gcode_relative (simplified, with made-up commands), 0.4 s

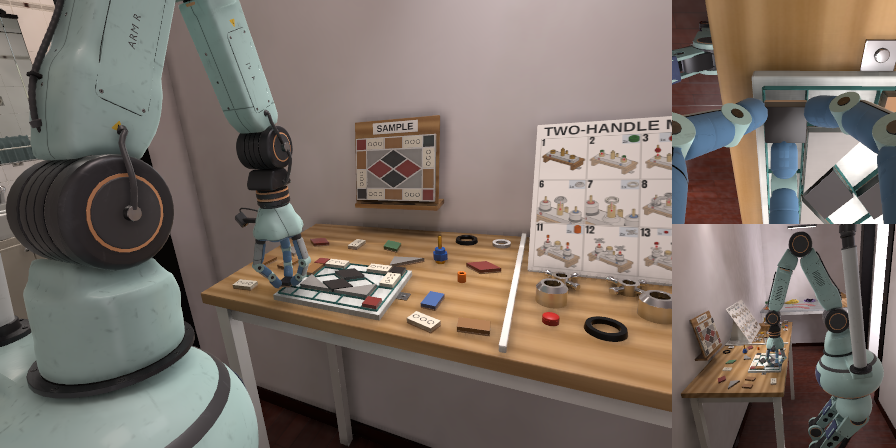R 278 8 42, 1 0 -100, 87 -49 0, 25, tips 0 -21 146, 20 11 146, -15 9 146. Base. Camera -230 -426 348, 81 49 -30, 49 -87 -11

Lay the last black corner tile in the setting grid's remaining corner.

G91 G1 X0.2 Y-0.3 Z-8.8 A0.3 B0.0 C-0.3 S10.2
M100 (thumb) 1.0 0.7 0.1
M100 (index) -0.8 -1.4 0.0
M100 (middle) -1.5 -0.3 1.1
